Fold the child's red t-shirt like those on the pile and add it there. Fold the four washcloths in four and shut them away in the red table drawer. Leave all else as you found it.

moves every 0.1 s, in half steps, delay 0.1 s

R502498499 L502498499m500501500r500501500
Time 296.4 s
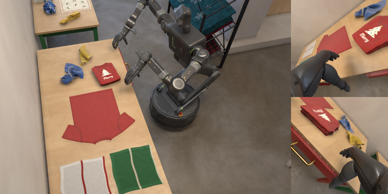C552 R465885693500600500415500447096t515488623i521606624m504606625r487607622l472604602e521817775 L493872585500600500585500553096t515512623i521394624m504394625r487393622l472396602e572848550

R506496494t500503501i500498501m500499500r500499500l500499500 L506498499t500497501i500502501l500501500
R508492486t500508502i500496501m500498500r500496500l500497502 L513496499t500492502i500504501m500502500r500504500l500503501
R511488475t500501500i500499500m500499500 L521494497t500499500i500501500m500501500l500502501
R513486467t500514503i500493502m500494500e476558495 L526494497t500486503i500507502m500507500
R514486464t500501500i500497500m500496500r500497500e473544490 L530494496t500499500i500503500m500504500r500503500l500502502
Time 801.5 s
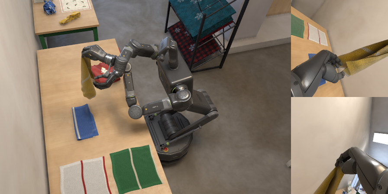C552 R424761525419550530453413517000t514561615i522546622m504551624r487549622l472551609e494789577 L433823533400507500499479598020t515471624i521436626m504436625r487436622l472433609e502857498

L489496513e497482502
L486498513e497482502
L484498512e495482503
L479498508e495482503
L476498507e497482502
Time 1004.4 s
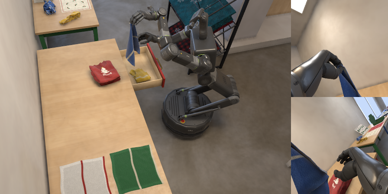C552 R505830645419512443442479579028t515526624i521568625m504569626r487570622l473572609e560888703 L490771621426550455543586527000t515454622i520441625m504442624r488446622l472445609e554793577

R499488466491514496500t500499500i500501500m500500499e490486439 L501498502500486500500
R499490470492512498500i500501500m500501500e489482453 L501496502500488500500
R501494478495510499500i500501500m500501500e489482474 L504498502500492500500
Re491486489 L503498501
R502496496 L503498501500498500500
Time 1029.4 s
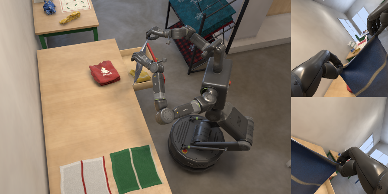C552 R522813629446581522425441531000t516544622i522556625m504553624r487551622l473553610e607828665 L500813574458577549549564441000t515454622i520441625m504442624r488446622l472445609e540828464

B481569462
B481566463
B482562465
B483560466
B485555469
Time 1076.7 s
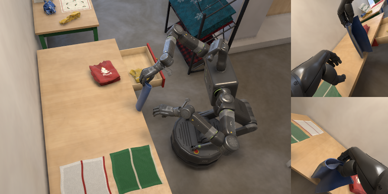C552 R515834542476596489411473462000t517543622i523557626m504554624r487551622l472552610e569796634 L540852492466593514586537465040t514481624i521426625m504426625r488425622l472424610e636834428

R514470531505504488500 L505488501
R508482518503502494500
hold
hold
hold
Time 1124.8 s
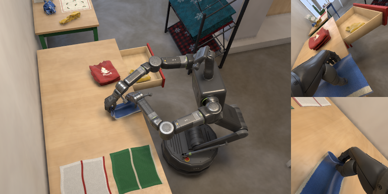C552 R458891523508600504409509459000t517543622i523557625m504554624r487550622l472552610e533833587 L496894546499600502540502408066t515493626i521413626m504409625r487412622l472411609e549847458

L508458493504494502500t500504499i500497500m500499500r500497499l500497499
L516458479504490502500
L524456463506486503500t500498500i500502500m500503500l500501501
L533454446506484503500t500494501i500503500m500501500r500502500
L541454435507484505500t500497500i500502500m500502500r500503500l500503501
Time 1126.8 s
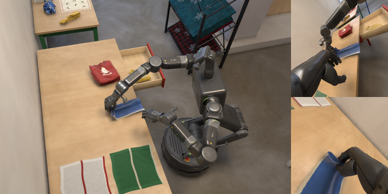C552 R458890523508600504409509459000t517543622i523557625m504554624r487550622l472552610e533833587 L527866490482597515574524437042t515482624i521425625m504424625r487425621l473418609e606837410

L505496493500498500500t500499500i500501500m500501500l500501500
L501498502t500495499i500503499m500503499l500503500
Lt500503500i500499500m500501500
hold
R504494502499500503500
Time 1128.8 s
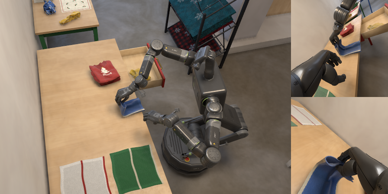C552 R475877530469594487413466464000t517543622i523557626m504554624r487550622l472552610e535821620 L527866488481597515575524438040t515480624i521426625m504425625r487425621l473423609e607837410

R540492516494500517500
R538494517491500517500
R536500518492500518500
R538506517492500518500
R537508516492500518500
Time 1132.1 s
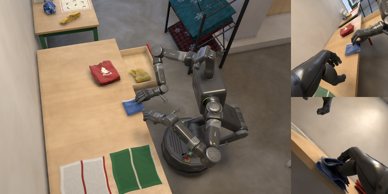C552 R506891543422553468460417461000t517544622i523557626m504554624r487550622l472552610e542849638 L527866488481597515575524438040t515480624i521426625m504425625r487425621l473423609e607837410

Rt501515494i497487495m500497498r500502500l500502500
R501498502t499502499i498495498m500501500r500506500l500505500
R500494500t499490502i499502500m500506501r500511500l500508500
R499490498i500500499m500504501r500507500l501505499
R499490498t499485502i500506499m500509500r500509500l501507500
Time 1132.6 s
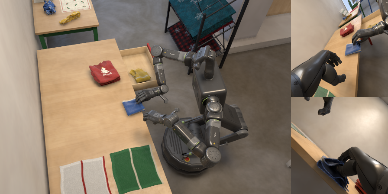C552 R506891543421553468460417461001t515542623i521558626m504556625r487556622l472557610e542849638 L527866488481597515575524438040t515480624i521426625m504425625r487425621l473423609e607837410

R498490497t499494501i500503500m500503500r500502500l500504500
R498490497t500493500i500507500m500506500r500507500l499508500
R497490499t500499500i500503500m500502500r500503500l499505500
R498492501t500494500i500507500m500507500r500508500l500509500
R501494502t500498500i500502500m500502500r500502500l500503500
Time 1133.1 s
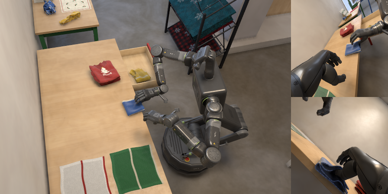C552 R505889542422553468460417461021t515529624i521565625m504565625r487565622l472567609e542849638 L527866488481597515575524438040t515480624i521426625m504425625r487425621l473423609e607837410

R505496501493504500500t500494500i500506500m500506500r500505500l500505500
R509500504486508499500t500498500i500502500m500502500r500501500l500501500
R517502506481510499500t500496500i500504500m500504500r500504500l500504500e501530490
R524502509481510499500e503532489
R528500509479510500500t500497500i500503500m500503500r500503500l500503500e504534491
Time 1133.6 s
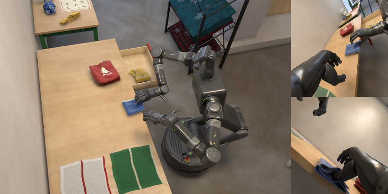C552 R506889543420551467458415469032t515524624i521570625m504570625r487571622l473573609e542852637 L527866488481597515575524438040t515480624i521426625m504425625r487425621l473423609e607837410

R529502511481510499500r500502500l500502500e505536493
R528502512488506503500t500498500i500502500m500502500l500502500e507528496
R526504513t500498500i500502500r500502500l500502500
R525506515498502504500m500501500
R528508516t500498500m500501500l500501500e515522514
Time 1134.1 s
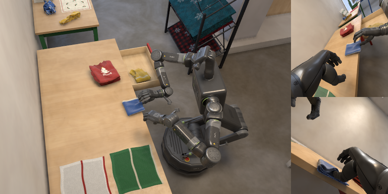C552 R513890545418546466457411482039t515520624i521574625m504574625r487574622l473576609e543859636 L527865488481597515575524438040t515480624i521426625m504425625r487425621l473423609e607837410

R529510518499500503500m500501500l500501500e517524518
R527508519499500503500e521524520
R517506513499500503500e515518514
hold
hold
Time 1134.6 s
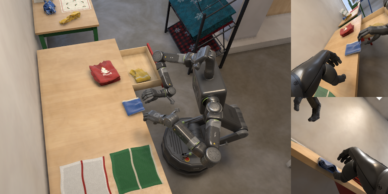C552 R519892549417544466459410483042t514518624i521575625m504575625r487575622l473578609e548864640 L527865488481597515575524438040t515480624i521426625m504425625r487425621l473423609e607837410

hold
hold
R503498501
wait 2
R500506500502500496500t501497500i500503500m500503500r500503500l500503500
R498512497502500492500
R495514496503500489500t500495500i500505500m500505500r500505500l500504500
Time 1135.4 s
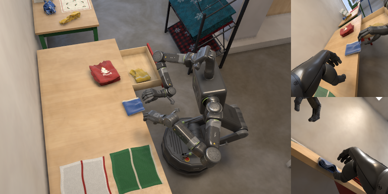C552 R519893549417545466458411483044t515517624i521576625m504577625r487577622l473579609e548865640 L527866488481597515575524438040t515480624i521426625m504425625r487425621l473423609e607837410

R493512495505500488500t500498500i500502500m500502500r500502500l500502500
R491508496506500490500t500495500i500505500m500505500r500505500l500504500
R488506495506500490500m500503500
R482502492504500491500
R473500490502500492500m500501500l500501500e489484493
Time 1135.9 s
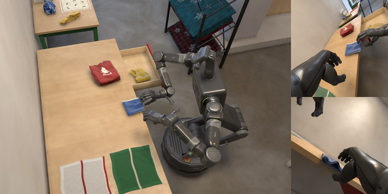C552 R517896547422553468451415480055t515512624i521582625m504582625r487582622l473585609e547864639 L527866488481597515575524438040t515480624i521426625m504425625r487425621l473423609e607837410

R467500487500500493500e487482489
R464498486503500494500e487482489
R468498489503500494500e490486492
R476498491503500494500t500501500i500499500r500498500l500498500e492488493
R486500496503500494500t500506500i499497500m500498500
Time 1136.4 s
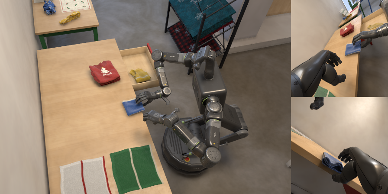C552 R509897544425559470445419478057t515511624i521583625m504583625r487583622l473586609e544860637 L527866488481597515575524438040t515480624i521426625m504425625r487425621l473423609e607837410

R495500499502500492500t500503500
R501504502502500492500t500503500i500498500m500499500r500497500l500497500
R504506502502500492500t500509499i500495500m500497500r500495500l500495500
R504506502504500491500t500503500m500495500l500497500
R504504502504500491500t500504500i500495500m500495500r500495500l500496500
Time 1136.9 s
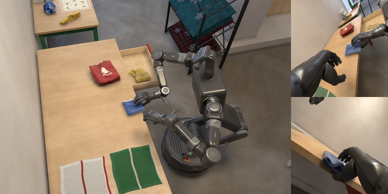C552 R507899543430565471440424476046t515518624i521578625m504580625r487578622l473580609e544858637 L527866488481597515575524438040t515480624i521426625m504425625r487425621l473423609e607837410

R504502502504500491500i500497500m500495500l500496500
R504500502503500494500t500504500m500499500r500495500l500495500
R504498502500500500500t501511498i500495499m500498499l499495500
R506498503497500506500t500503500i500496500m500495500r500496500l499497500
R507498505496500509500t500502500i500496500l500497500
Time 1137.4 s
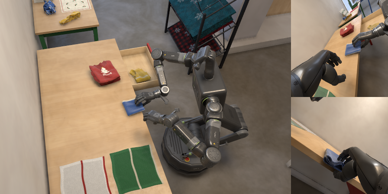C552 R508899544433569473436428474036t515523624i521573625m504575625r487572622l473574609e544857637 L527866488481597515575524438040t515480624i521426625m504425625r487425621l473423609e607837410

R507498505495500512500t499500501i500497501r500496500l500496500
R510496506495500512500i500497500m500495500
R510496506495500512500t500505499m500498499r500495500l500496500e502508499
R510496506495500512500t501514497i500493499m500495499r500495500l500496500e501506497
R509496504495500512500t502521493i500490497m500494498l500496500
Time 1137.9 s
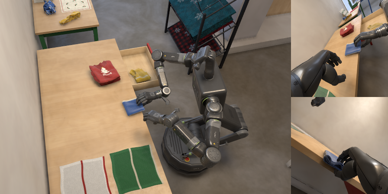C552 R510899544427561470443421477024t515528624i521567625m504568625r487566622l472568609e545861637 L527866488481597515575524438040t515480624i521426625m504425625r487425621l473423609e607837410

R509498504494500510500t502517495i500491498l500497500
R506496503494500510500t501511496i500493498m500495499r500497500l500497500
R506498503495500512500t501507498l500497500
R505498501497500511500t501507498i500492498r500497500l500497500
R504500502497500506500t501508497m500496499
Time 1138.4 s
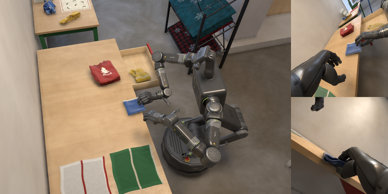C552 R511898545422553468450416480005t516542620i521562624m504563624r487562622l472564609e545863637 L527866488481597515575524438040t515480624i521426625m504425625r487425621l473423609e607837410

Ri499491498r500498499l500498500
Rt500509497m500495499r500498499l500498500
Ri499490497
Rt501510497r500498500
Ri500490497m501495499r500498500l500498500
Rt501511496i500489497r500498500
Rm501494498r500498500
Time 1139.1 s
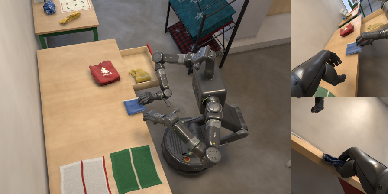C552 R511898545420551467453414481004t517542621i521562625m504561625r487558622l473559609e546864637 L527866488481597515575524438040t515480624i521426625m504425625r487425621l473423609e607837410

Rt501512496r500497500l500499500
Ri499488496m500494498l500499500
hold
Rt501512495m500493498l500499500
Rt501513495i500487496r501498499l500499500
hold
Rl500499500
Rm500493497r500497500
Ri499487495l500499500
R501492502
R498482501502500496500r500498499
R496468500504500491500t501514494
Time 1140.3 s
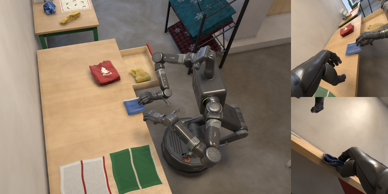C552 R511897545421552468452414480004t517542622i521561626m504560626r487555622l473556609e546863637 L527866488481597515575524438040t515480624i521426625m504425625r487425621l473423609e607837410

R493454500505500488500e491460508
R493446500505500488500e489454509
R492444498506500487500e489452509
R493446500505500485500e492454507
R491444501505500485500e493450508
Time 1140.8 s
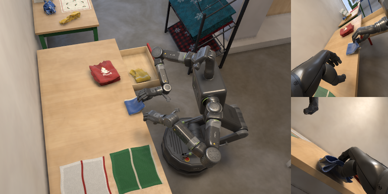C552 R509886544427562470443421477004t517542622i521561626m504560626r487554622l473556609e543853639 L527866488481597515575524438040t515480624i521426625m504425625r487425621l473423609e607837410

R490444503505502485500e494450510
R487444505505502485500e497448511
R488446507505502485500e500448512
R485446511506500487500e504446514
R485446514506500487500e506446515
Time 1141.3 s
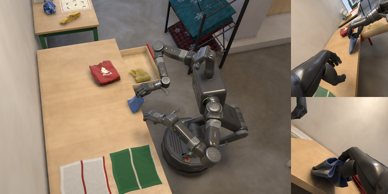C552 R506873546435572474433430473004t517542622i521561625m504559625r487554622l473556609e543840642 L527866488481597515575524438040t515480624i521426625m504425625r487425621l473423609e607837410

R483448515505502485500e508446518
R485452514505502488500e510454513
R488462512504500491500e510464513
R493474508503500494500
hold
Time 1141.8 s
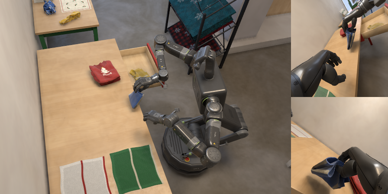C552 R502864548442579478427438471004t517541622i521561625m504559625r487554622l473556609e545830645 L527866488481597515575524438040t515480624i521426625m504425625r487425621l473423609e607837410

hold
hold
hold
hold
hold
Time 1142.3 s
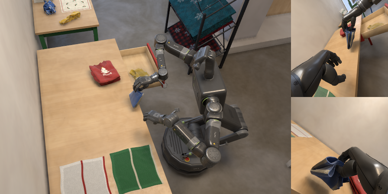C552 R502863548443579478427438471004t516541622i521561625m504559625r487554622l473556609e545830645 L527866488481597515575524438040t515480624i521426625m504425625r487425621l473423609e607837410

hold
B500495499
B499486498
L501496506500500500500 B497475497
B496464496
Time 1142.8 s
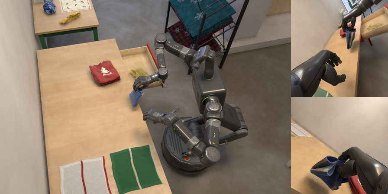C552 R502863551442579478427439471004t517541622i521561625m504559625r487554622l473556609e545830648 L527866491481597516575524438040t515480624i521426625m504425625r487425621l473423609e607837412

B495455495
B495448494
B494442493
B494436492
B493434492
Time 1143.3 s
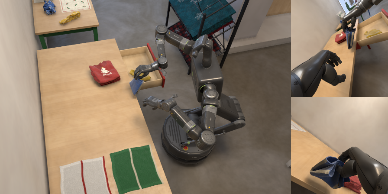C552 R503863582442579479426438473004t516541622i521561625m504559625r487554622l473556609e548830674 L526865521482597516573524436040t515480624i521426625m504425625r487425621l473423609e604837437

B493431491
B493431491
B493433492
B493436492
B494440493
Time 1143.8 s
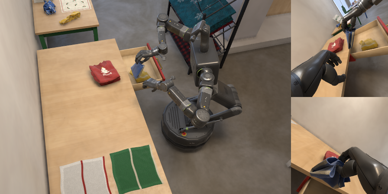C552 R505863626441579481425438476004t516541622i521561625m504559625r487554622l473556609e553830720 L526865565482597516571524434040t515480624i521426625m504425625r487425621l473423609e601837481

B494446493
B495453494
B496462495
B498472497
R501498495500500500500 L501500495 B498482498
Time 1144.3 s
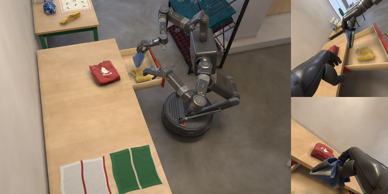C552 R507863652441579482425438477004t516541622i521561625m504559625r487554622l473556609e557830742 L527865590483597516570524432040t515480624i521426625m504425625r487425621l473423609e600837503

hold
hold
hold
hold
hold
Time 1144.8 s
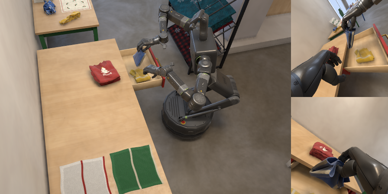C552 R507863653441579482425438477004t516541622i521561625m504559625r487554622l473556609e557830747 L527866591483597517570524432040t515480624i521426625m504425625r487425621l473423609e601837507

hold
hold
hold
hold
hold
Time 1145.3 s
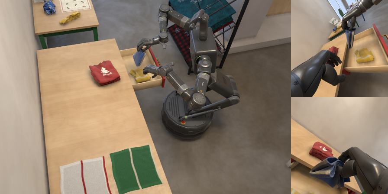C552 R507863654441579482425438477004t516541622i521561625m504559625r487554622l473556609e557830747 L527866592483597517570524432040t515480624i521426625m504425625r487425621l473423609e600837507

hold
R501498502
R496504509 L500498504
R491512519501500497500 L497498506
R483522535501500495500 L493498511
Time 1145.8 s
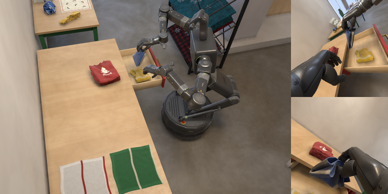C552 R506865655441579482424439477004t516541622i521561625m504559625r487554622l473556609e558830748 L527866592483597517569524432040t515480624i521426625m504425625r487425621l473423609e600837507

R478530545501498495500 L491498517499500498500
R474534550501498495500 L489498518
R474534550500498493500 L489498518497498499500
R474532547502498492500e528502528 L488498516
R474532547503498494500e526500524 L491496517
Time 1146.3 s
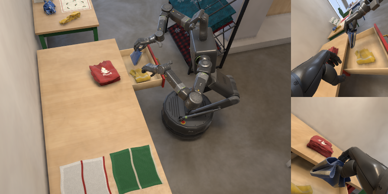C552 R500872665446582483421443475004t516541622i521561625m504559625r487554622l473556609e564833755 L524866596484597516570523432040t515480624i521426625m504425625r487425621l473423609e595837509

R474532547503500494500 L490496515
R474534550503500494500 L490498515499500498500
R473534548500500493500 L489500518
R473532548500498493500 L489498518
R474532547503498494500 L488498516
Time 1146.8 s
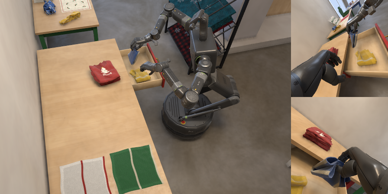C552 R493882678452586484418449474004t516541622i521561625m504559625r487554622l473556609e571835762 L521866600484598515570522432040t515480624i521426625m504425625r487425621l473423609e588837512

R475532545503498494500 L490496515499498498500
R480528537501500495500e508498507 L494498513
R485518530 L496498509
R493506516 L498498504
R499502505
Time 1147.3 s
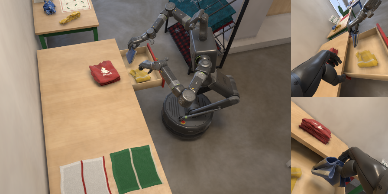C552 R488888687455588485416452472004t516541622i521560625m504559625r487554622l473556609e574835764 L519866603485598514571521433040t515480624i521426625m504425625r487425621l473423609e584837514

R502498499502500499500
hold
hold
hold
hold
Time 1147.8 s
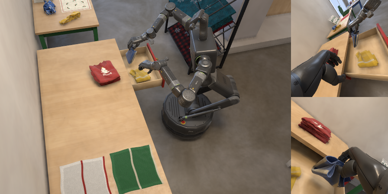C552 R488888687455588485416453472004t516541622i521560625m504559625r487554622l473556609e574835763 L519866603485598514571521433040t515480624i521426625m504425625r487425621l473423609e584837514

hold
L502498499
R502498499
hold
R502498499 L502498499
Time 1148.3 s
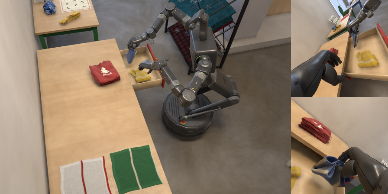C552 R488888687455588485416453472004t516541622i521560625m504559625r487554622l473556609e573835763 L519866602485598514571521433040t515480624i521426625m504425625r487425621l473423609e584837514

hold
hold
hold
hold
R516498504501500495500
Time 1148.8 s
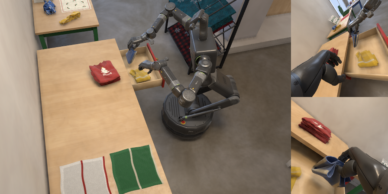C552 R488888686455588485416453472004t516541622i521560625m504559625r487554622l473556609e573835763 L519866602485598514571521433040t515480624i521426625m504425625r487425621l473423609e585837514

R531502510503500489500
R548506514505502481500
R558510517508502474500
R561512518510502469500
R558512517510502469500
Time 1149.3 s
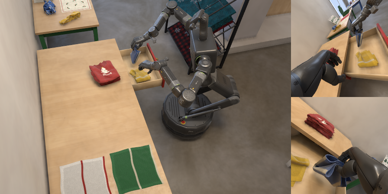C552 R498890689468594489410466471004t516541623i521560625m504559625r487554622l473556609e577832765 L519866602485598514571521433040t515480624i521426625m504425625r487425621l473423609e585837514

R553514515510504469500e504468500
R549516516511504471500
R543518514509502476500
R539520512505500481500
R538524513504500484500
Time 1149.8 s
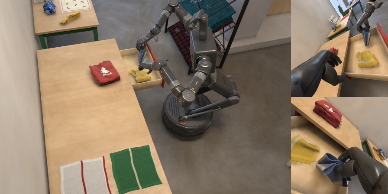C552 R512896694492600498404492472004t516540623i521560625m504558625r487554622l473556609e579826767 L519866602485598514571521433040t515480624i521426625m504425625r487425621l473423609e584838514

R534524510505500485500
R526524508505500485500
R516522504504500486500
R503522501503500489500
R491520496503500489500
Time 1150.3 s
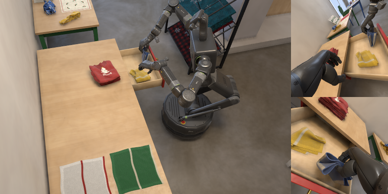C552 R517901696503600501404503472004t516540623i521560625m504558625r487554622l473556609e579826767 L519866602485598514571521433040t515480624i521426625m504425625r487425621l473423609e584838514

R480518493503500489500e467490475
R473516490503500489500e461488469
R471516489504500491500
R471520489504500491500
R471518489504500491500
